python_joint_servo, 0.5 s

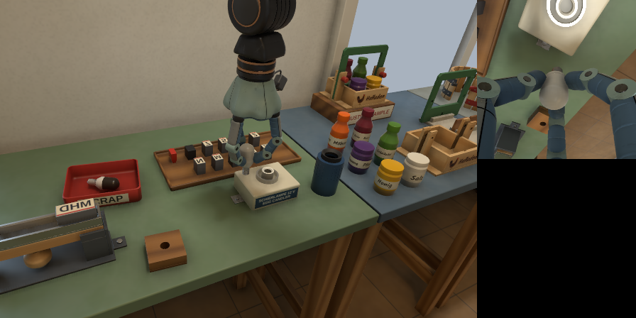R joints -40 36 95 -6 43 -155, 395 349 124, 0 1 -100, -94 -33 0, 21, tips 0 -20 145, 15 9 145, -15 9 144. Torso joints 282. Base. Camera -115 437 453, 83 -12 -55, -10 -99 6
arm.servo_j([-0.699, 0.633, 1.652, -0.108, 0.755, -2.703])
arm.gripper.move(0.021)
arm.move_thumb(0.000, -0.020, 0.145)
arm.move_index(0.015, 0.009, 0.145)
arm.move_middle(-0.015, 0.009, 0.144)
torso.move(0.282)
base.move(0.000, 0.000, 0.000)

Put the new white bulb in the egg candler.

arm.servo_j([-0.578, 0.648, 1.645, -0.105, 0.737, -2.909])
arm.gripper.move(0.006)
arm.move_thumb(0.000, -0.008, 0.139)
arm.move_index(-0.002, -0.001, 0.134)
arm.move_middle(0.001, 0.000, 0.135)
